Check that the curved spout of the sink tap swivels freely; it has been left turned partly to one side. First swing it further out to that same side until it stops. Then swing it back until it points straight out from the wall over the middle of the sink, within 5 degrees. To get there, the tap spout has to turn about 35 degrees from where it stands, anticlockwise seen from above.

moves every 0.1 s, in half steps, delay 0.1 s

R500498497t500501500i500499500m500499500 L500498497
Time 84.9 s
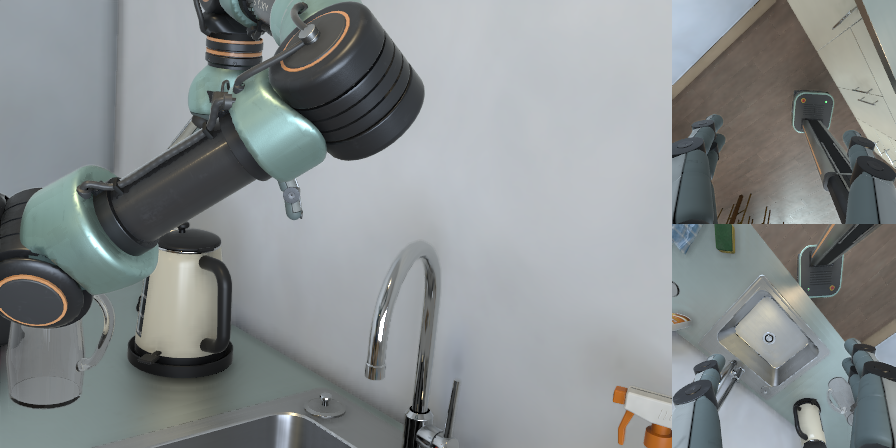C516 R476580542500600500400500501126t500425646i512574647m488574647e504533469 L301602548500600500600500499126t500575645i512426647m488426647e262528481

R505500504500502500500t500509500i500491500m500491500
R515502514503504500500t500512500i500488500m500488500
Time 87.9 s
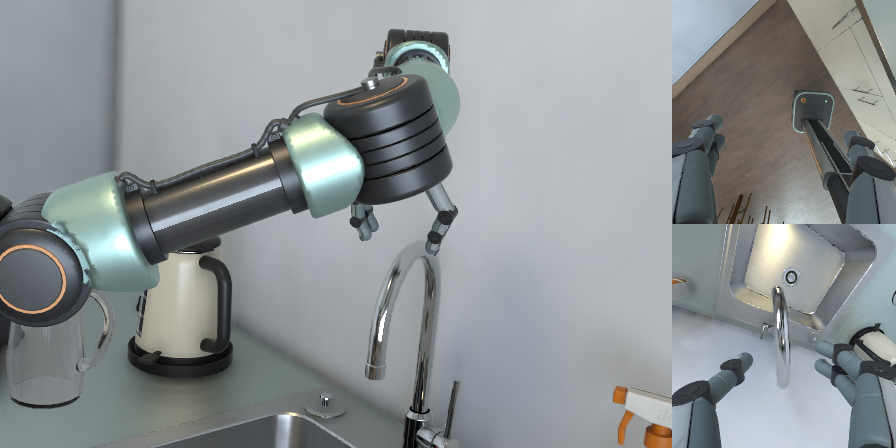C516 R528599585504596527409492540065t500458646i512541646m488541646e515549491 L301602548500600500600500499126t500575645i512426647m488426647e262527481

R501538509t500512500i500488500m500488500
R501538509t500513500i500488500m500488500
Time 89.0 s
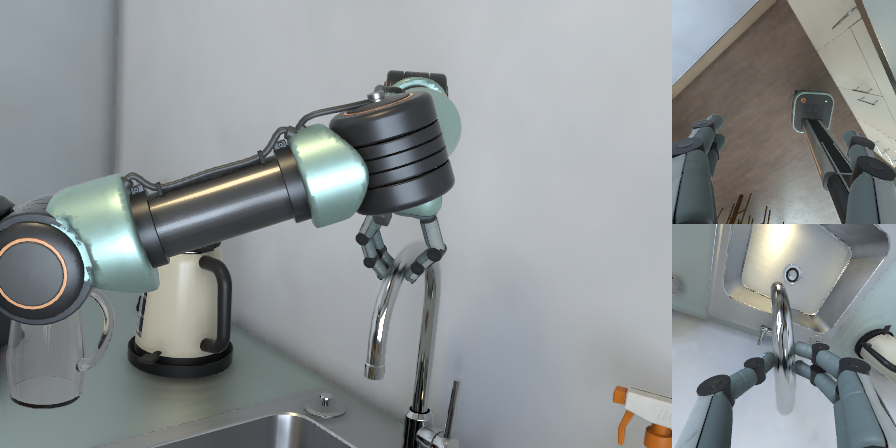C516 R529610588503596527409492540016t500483645i512518646m488517645e516552494 L301602548500600500600500499126t500575645i512426647m488426647e262527481

R522496487502480499500t500516493i500487495m500489496
R533496484500472500500t500515494i500487496
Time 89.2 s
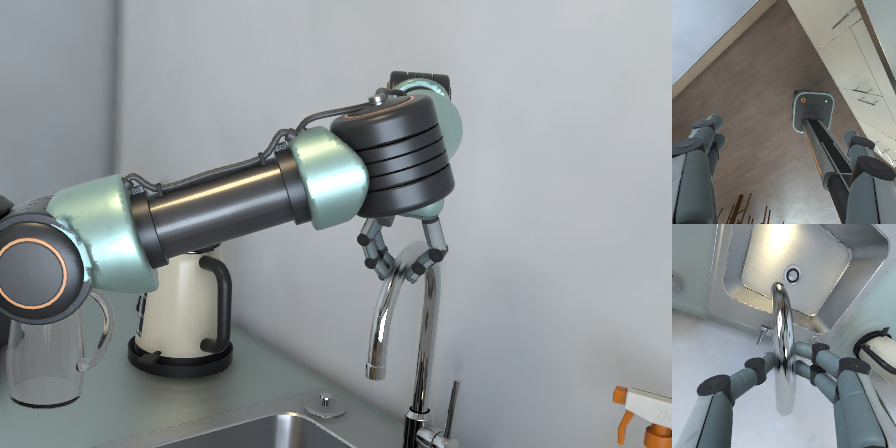C516 R530610588503596527407492537016t500484644i512518646m488517646e517554493 L301602549500600500600500499126t500575645i512426647m488426647e262528481

R540496484500468500500t500514495m500490497
R544496486502466499500i500488496
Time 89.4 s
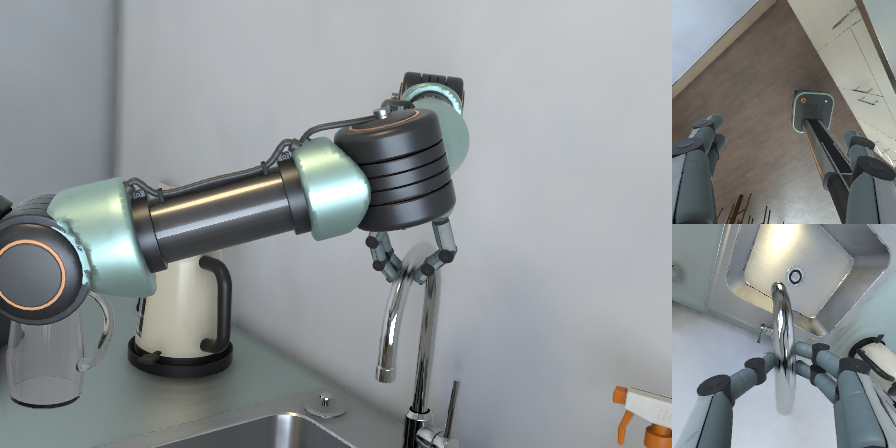C516 R533610587500596527404492528016t500484644i512518646m488517646e517556493 L301602549500600500600500499126t500575645i512426647m488426647e262528481

R544496489500466497500t500513495m500491497
R541498493499466498500t500512495i500489496m500491497
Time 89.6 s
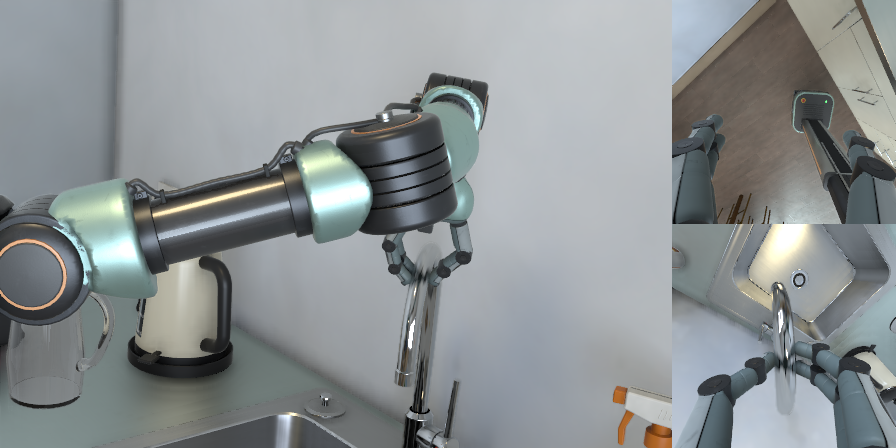C516 R538610586496596527402492515016t500484645i512518646m488517646e517557493 L301602548500600500600500499126t500575645i512426647m488426647e262528481

R540498494499466498500t500510496i500490497m500492498
R539496497500468500500i500491497m500493498
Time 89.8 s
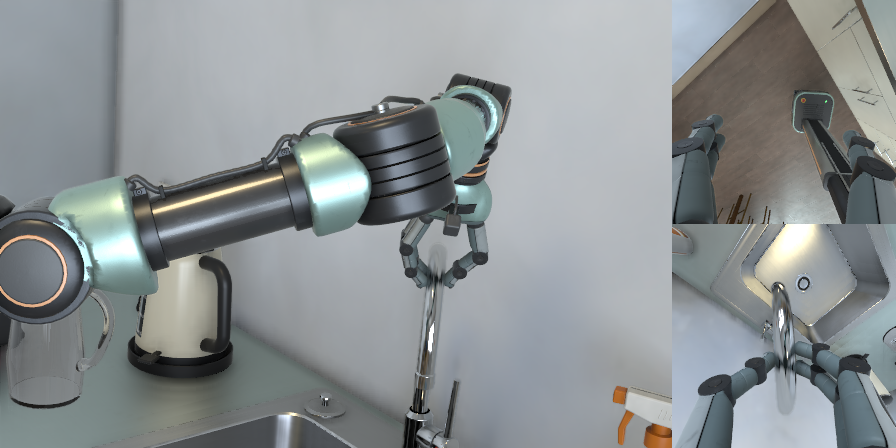C516 R542610585493596526400492503017t500484645i512518646m488517646e516554496 L301602548500600500600500499126t500575645i512426647m488426647e262528481

R536496499500472500500t500509497
R532496500500474497500t500508497
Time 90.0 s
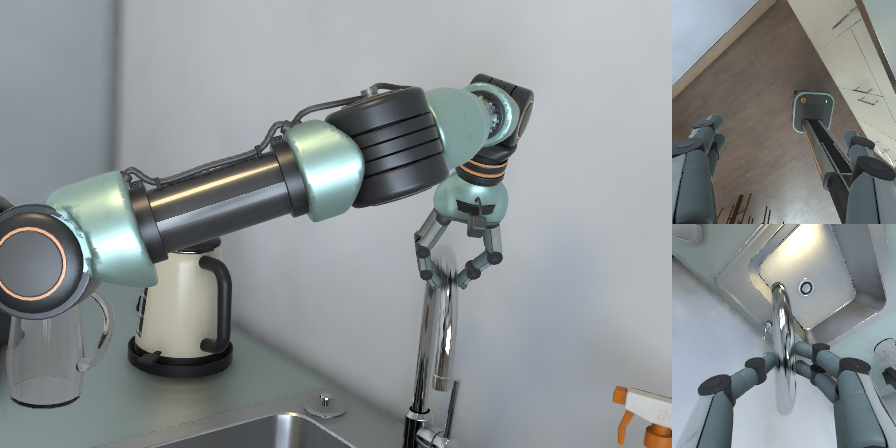C516 R546610585490596525401492492017t500484645i512519646m488518646e515552500 L301602549500600500600500499126t500575645i512426647m488426647e262528481

R522496499500482497500i500491497m500494498
R513496501502490499500t500508497i500492498
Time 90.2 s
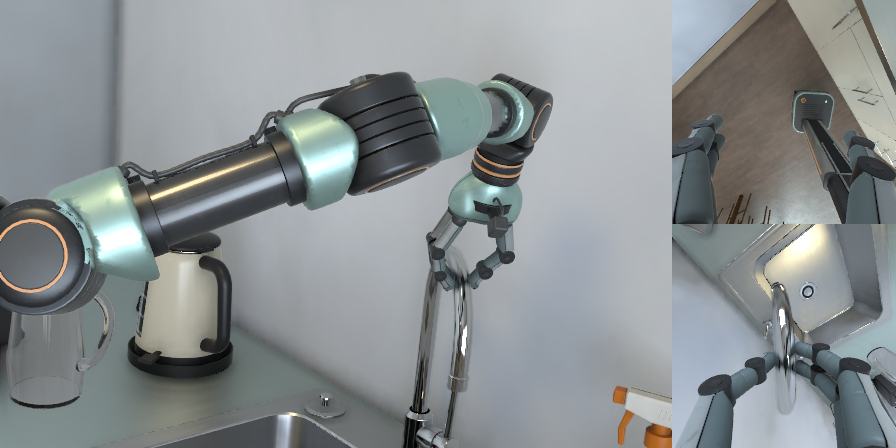C516 R550610585488596524402492482017t500484645i512519646m488518646e513550505 L301602549500600500600500499126t500575645i512426647m488426647e262528481

R504498499502494499500t500507497
Ri500491497
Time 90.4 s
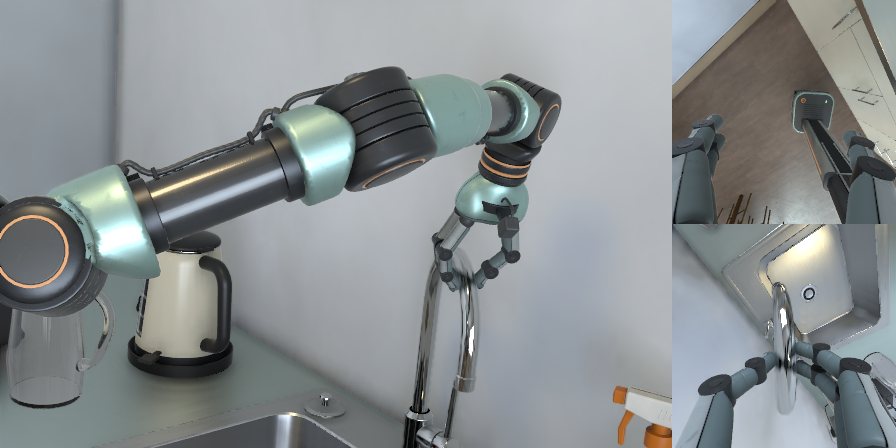C516 R551610585487596524403492478017t500484645i512520646m488518646e512550507 L301602549500600500600500499126t500575645i512426647m488426647e262528481

R503498498
Rt500506498
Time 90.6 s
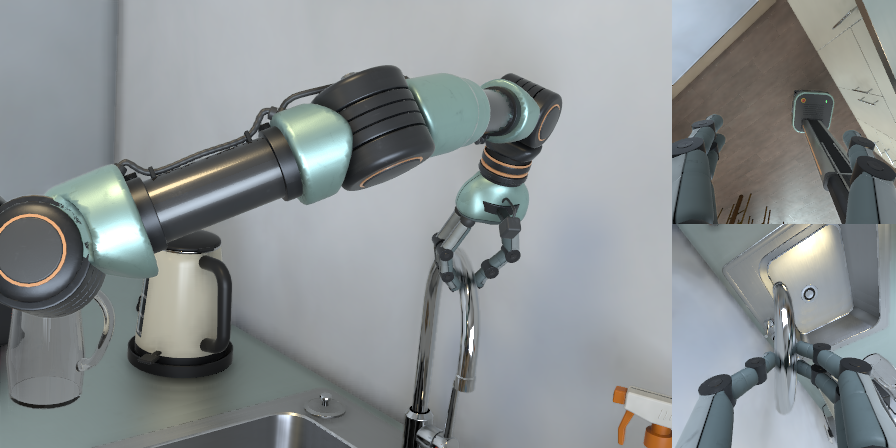C516 R551610585487596524403492476018t500484645i512520647m488518646e512550507 L301602548500600500600500499126t500575645i512426647m488426647e262528481

R503498498500502500500
R498498497500506500500t500507498i500489497m500492498
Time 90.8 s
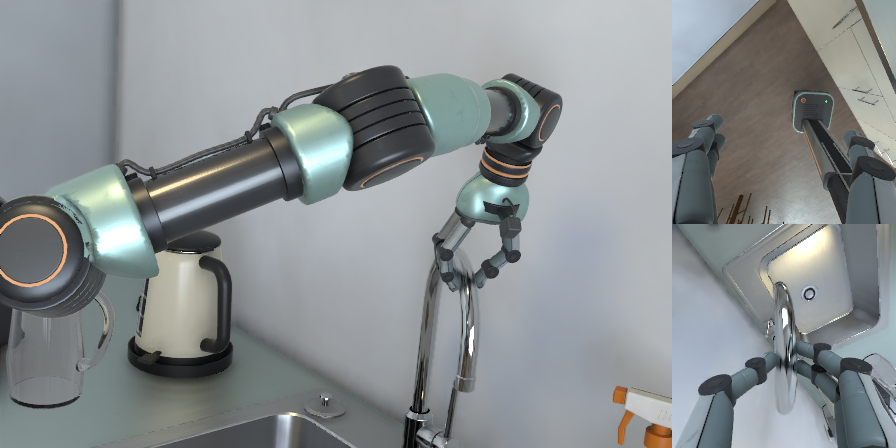C516 R551610585487596524403492476017t500485645i512520646m488518646e512550507 L301602548500600500600500499126t500575645i512426647m488426647e262528481

R489498495500510500500
R478498493500518500500
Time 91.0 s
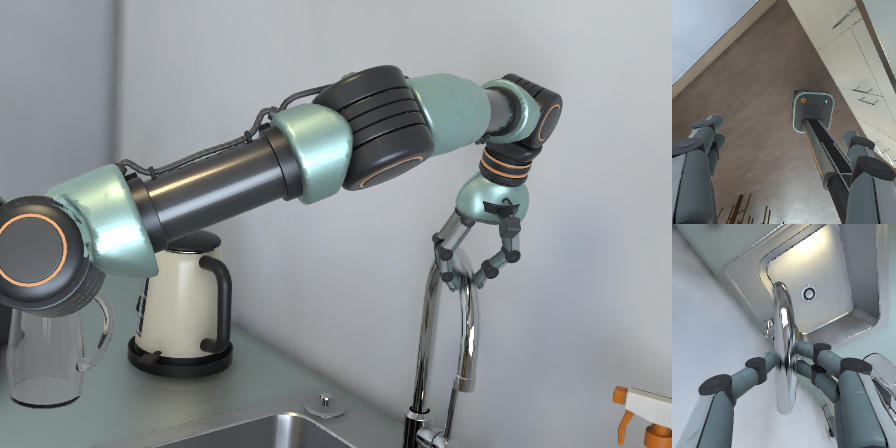C516 R551610585487596524403492478017t500484645i512520646m488518646e512550507 L301602548500600500600500499126t500575645i512426647m488426647e262528481

R465498493500526500500t500508497i500493498m500495499
R455498495500532500500t500506497i500495498m500497499
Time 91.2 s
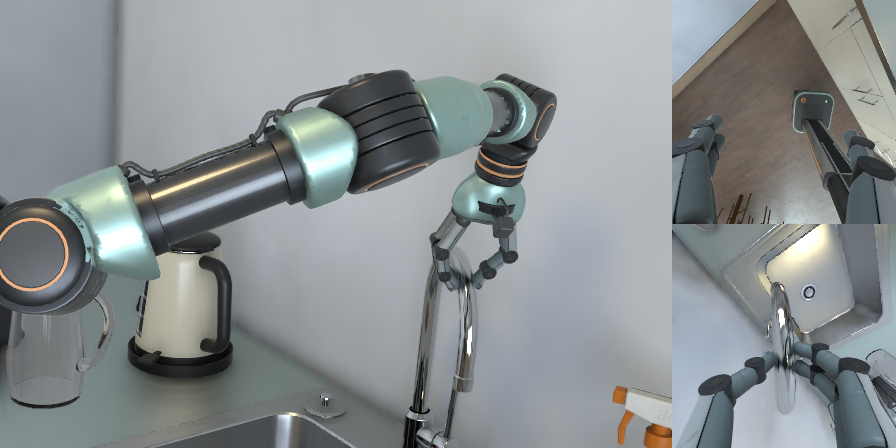C516 R550610585488596524402492484017t500483646i512518646m488517646e513550503 L301602549500600500600500499126t500575645i512426647m488426647e262528481

R447498498500536500500t500505498i500496499m500498499
R447498501500536500500i500497499
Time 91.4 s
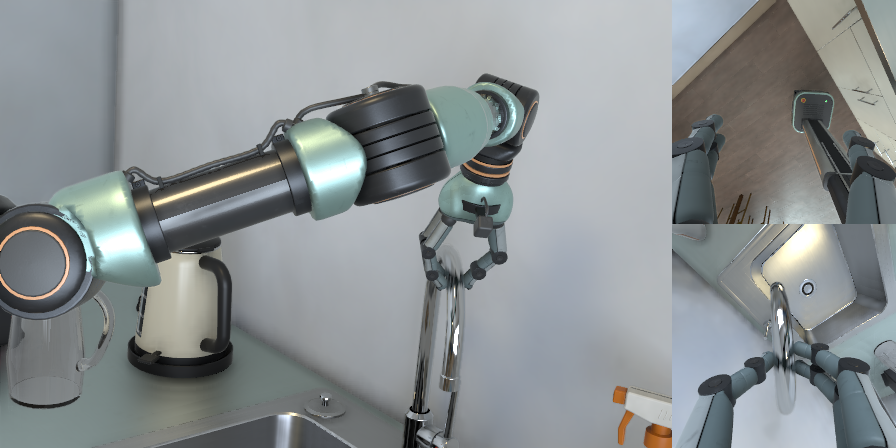C516 R546610585492596526400492495017t500483646i512518646m488517646e515552498 L301602548500600500600500499126t500575645i512426647m488426647e262528481

R449498504500538500500t500506498i500496499
R451496507501538502500t500508497i500495498m500497499
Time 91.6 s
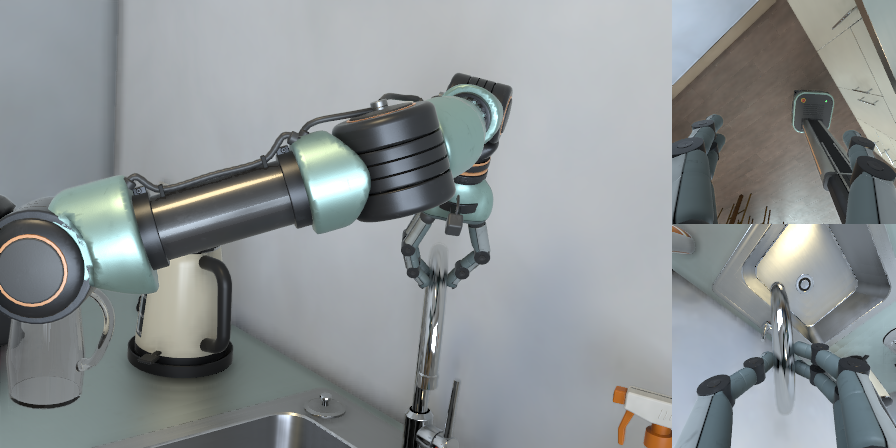C516 R541610585495596526401493508018t500482645i512518646m488517646e517555494 L301602548500600500600500499126t500575645i512426647m488426647e262528481

R452496512501538502500
R452496515500538500500t500509497i500494498m500496499
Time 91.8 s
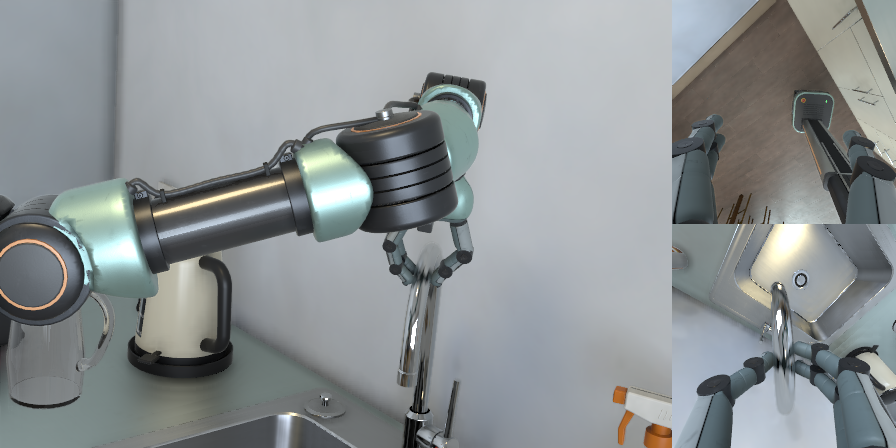C516 R536610586499596527403493522018t500482645i512518646m488517646e517556493 L301602548500600500600500499126t500575645i512426647m488426647e262528481

R453496516500538500500t500509497i500493498m500495499
R455496519500536500500t500510496m500495498
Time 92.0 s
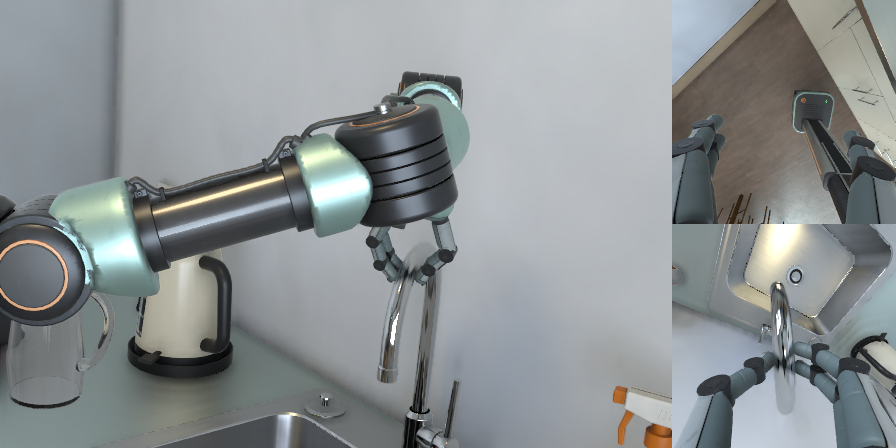C516 R531610588503596527407493536018t500482645i512518646m488517646e516553493 L301602548500600500600500499126t500575645i512426647m488426647e262528481

R457496523501536502500
R458496524501536502500t500510497
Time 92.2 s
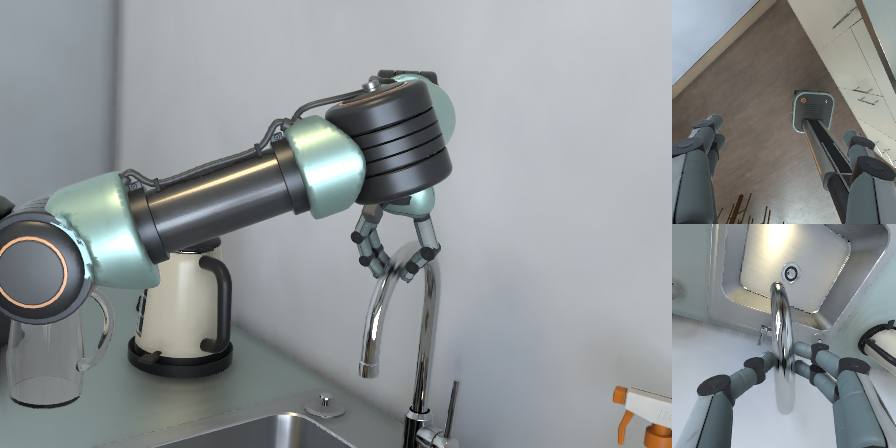C516 R527610590506596526412493547017t500483645i512518646m488517646e514548496 L301602548500600500600500499126t500575645i512426647m488426647e262528481

R461496525500534500500
R467496526500532500500
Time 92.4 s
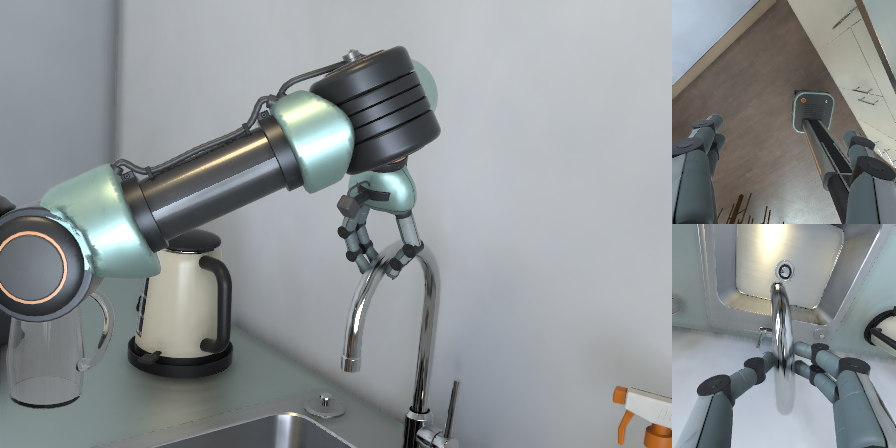C516 R523610593509596525419492559017t500483645i512518646m488517646e511542499 L301602548500600500600500499126t500575645i512426647m488426647e262528481

R472496522502526499500
R480496514503520500500
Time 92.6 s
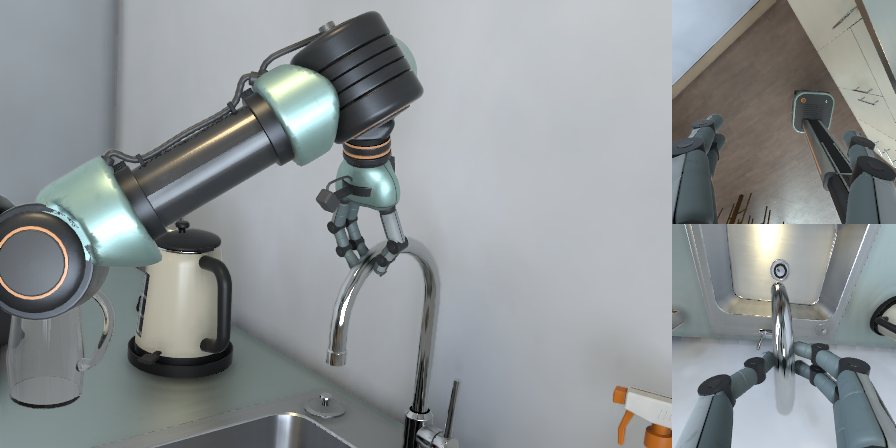C516 R520610596513596523427493568017t500483646i512518646m488517646e506537504 L301602548500600500600500499126t500575645i512426647m488426647e262528481

R489498508501512502500t500508497i500494498m500497499
R494496502501506502500
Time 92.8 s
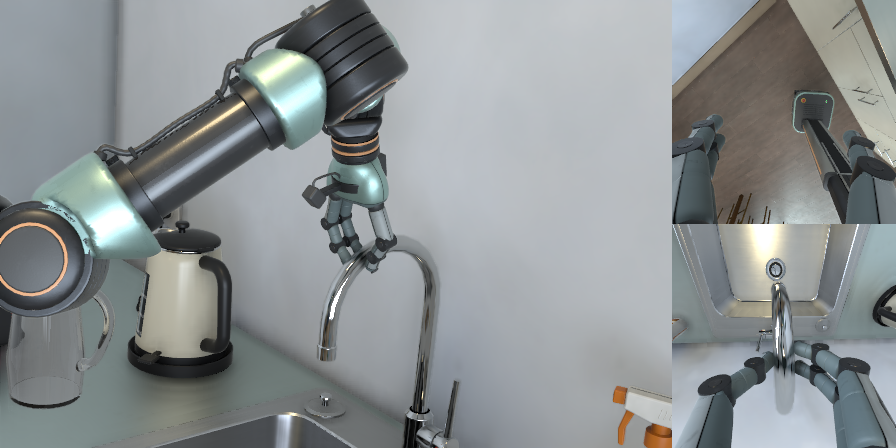C516 R518610598515596523433493574017t500483646i512518646m488517646e503534507 L301602549500600500600500499126t500575645i512426647m488426647e262528481

R496496498t500507497
hold
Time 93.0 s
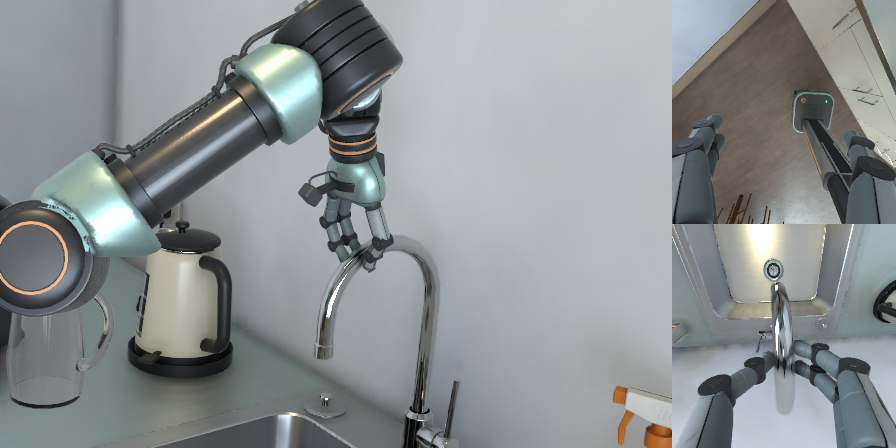C516 R517610598515596523435492575017t500483646i512518646m488517646e502533508 L301602549500600500600500499126t500575645i512426647m488426647e262528481

Rm500497499
Rt500505498i500496499m500498500
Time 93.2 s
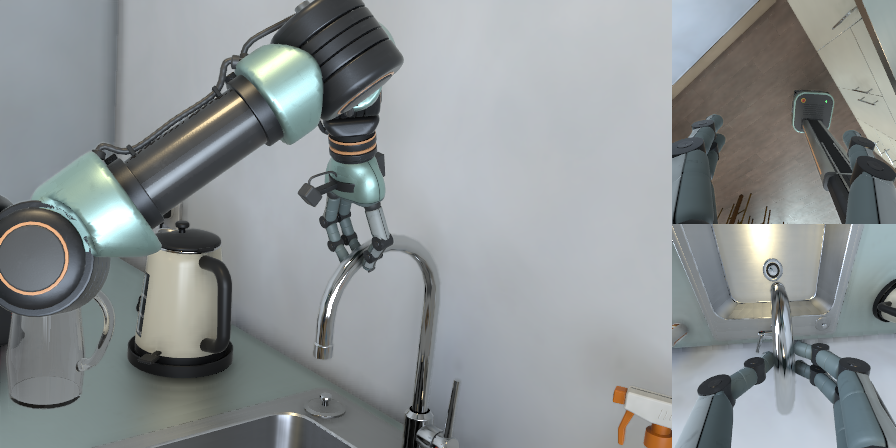C516 R517610599515596523435492575018t500483645i512518646m488517646e502533508 L301602548500600500600500499126t500575645i512426647m488426647e262528481

Rt500502500i500499500m500499500
R497494495t500499500i500501500m500501500
R495486493t500498500i500502500m500502500
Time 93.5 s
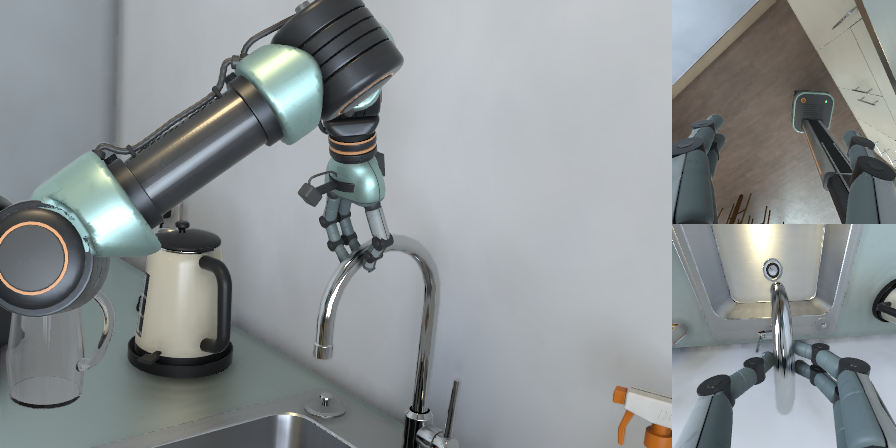C516 R517610598515596523435492575019t500482646i512518646m488517646e502533508 L301602548500600500600500499126t500575645i512426647m488426647e262528481

R493476490t500497500i500503500m500504500
R486462483t500496500i500505500m500504500
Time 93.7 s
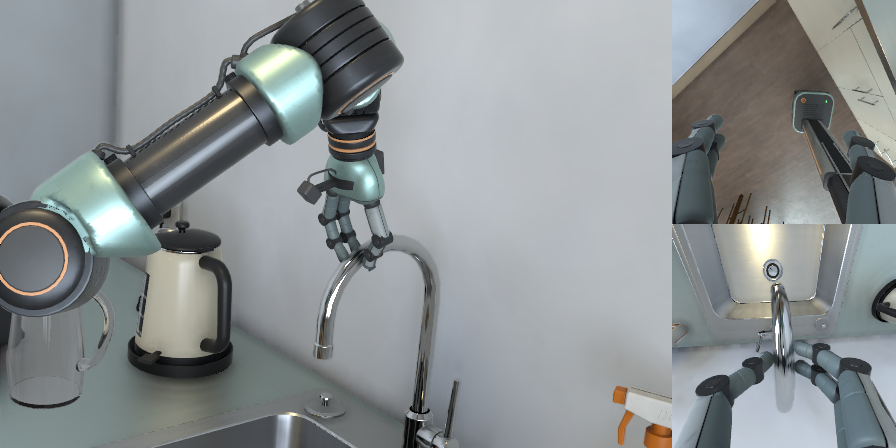C516 R517609598515596523435492575022t500480646i512519646m488519647e502533507 L301602549500600500600500499126t500575645i512426647m488426647e262528481

R478450476t500488500i500512500m500512500
R470446467t500480500i500520500m500519500
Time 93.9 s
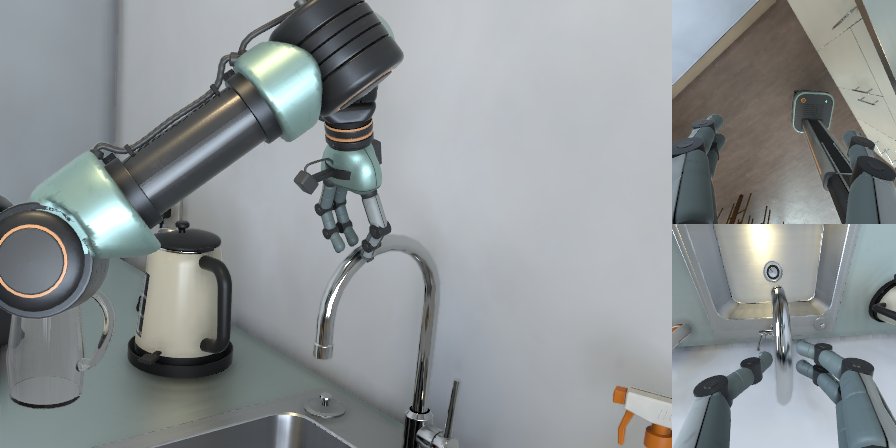C516 R515604596515596523435492575026t500478646i512522646m488521646e502532506 L301602549500600500600500499126t500575645i512426647m488426647e262528481

R462450460t500475499i500526500m500526500
R457460459t500473499i500528500m500528500
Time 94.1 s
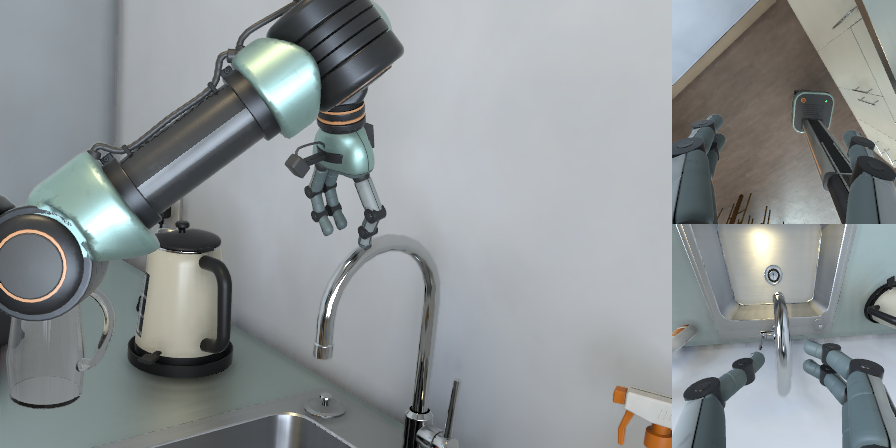C516 R512599593515596523435492575049t500466646i512533647m488532647e502530502 L301602548500600500600500499126t500575645i512426647m488426647e262528481

R455468461t500474500i500527500m500528500
R464480467t500471500i500525501m500529500
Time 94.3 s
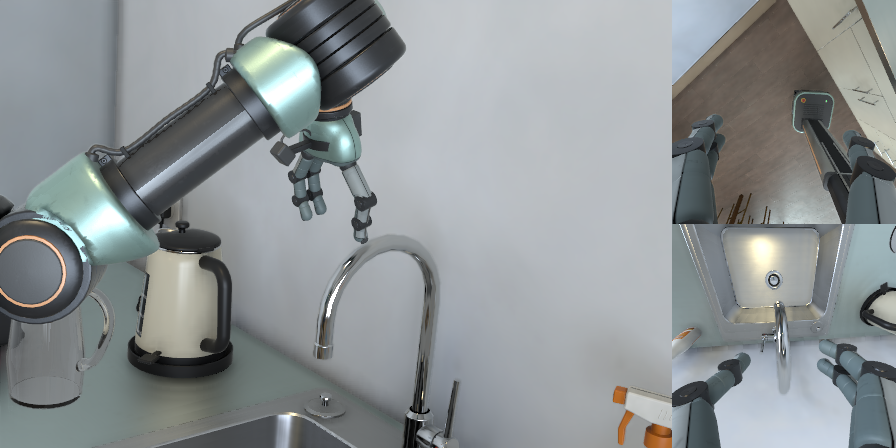C516 R507595589515596523435492575083t500450646i512550647m488549647e502529497 L301602548500600500600500499126t500575645i512426647m488426647e262528481

R474488477t500481500i500516500m500520499
R488496486i500511499
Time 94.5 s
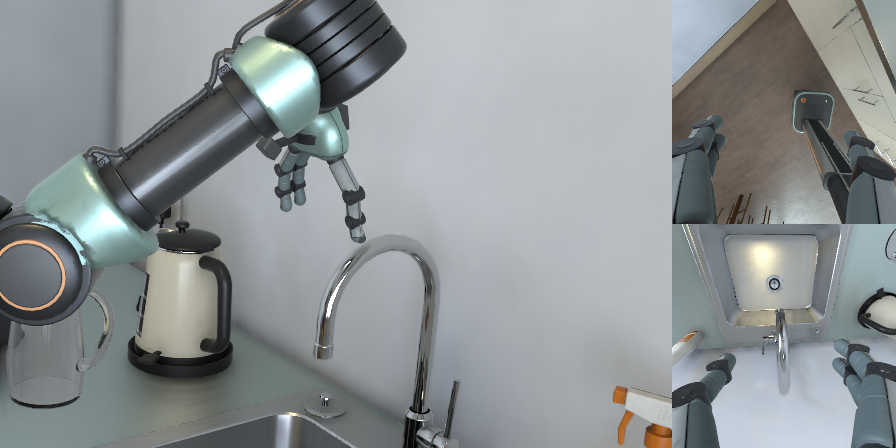C516 R503593586515596523435492575118t500432646i512567648m488568648e502528494 L301602548500600500600500499126t500575645i512426647m488426647e262528481

R497498495t500495499i500505499
Rt500498500
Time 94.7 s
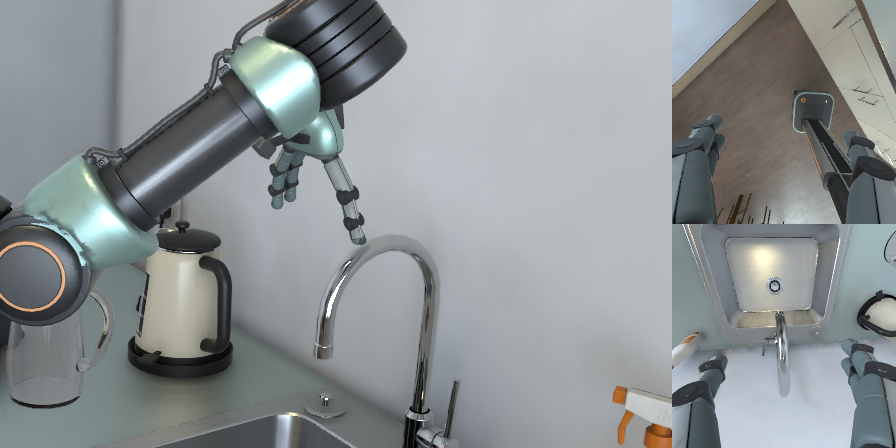C516 R502593585515596523435492575126t500427646i512571647m488573647e502528493 L301602548500600500600500499126t500575645i512426647m488426647e262528481

Rt500498500m500501500
hold
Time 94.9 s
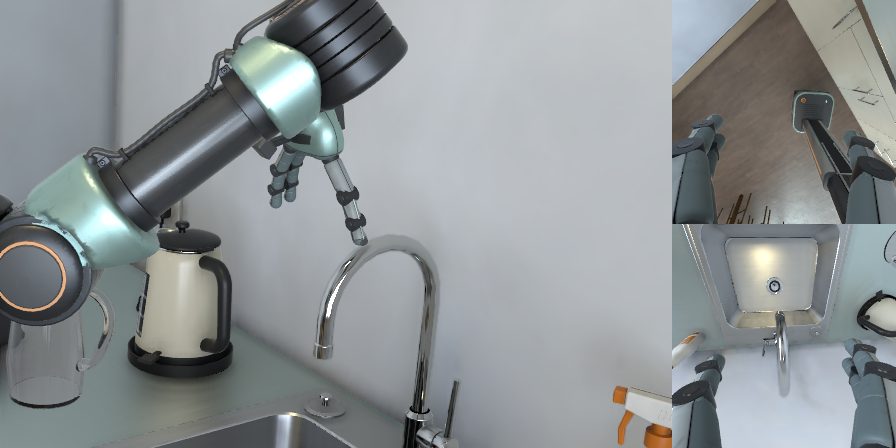C516 R503593585515596523435492575126t500425646i512574647m488573646e502528493 L301602549500600500600500499126t500575645i512426647m488426647e262528481

hold
hold
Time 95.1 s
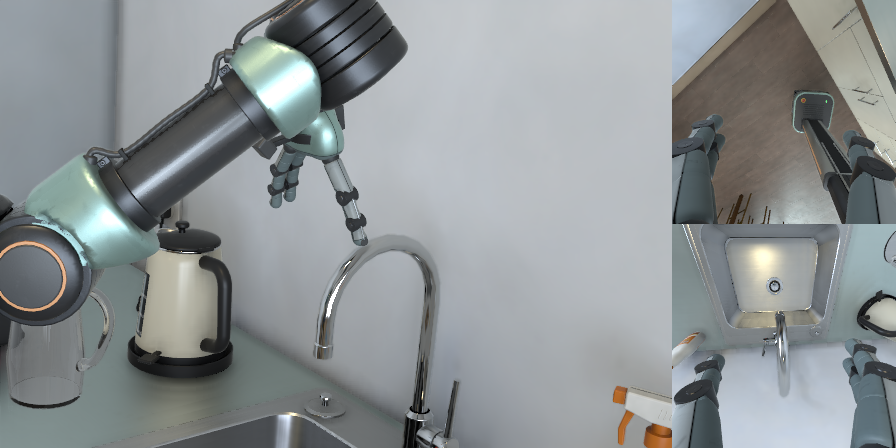C516 R502593585515596523435492575126t500425646i512574646m488574646e502528493 L301602549500600500600500499126t500575645i512426647m488426647e262528481

hold
hold
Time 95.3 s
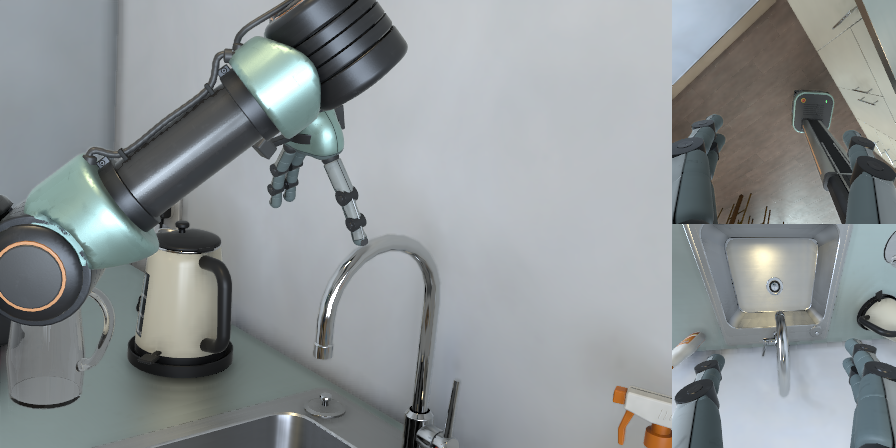C516 R502593585515596523435492575126t500424646i512574646m488574646e502528493 L301602548500600500600500499126t500575645i512426647m488426647e262528481

hold
hold
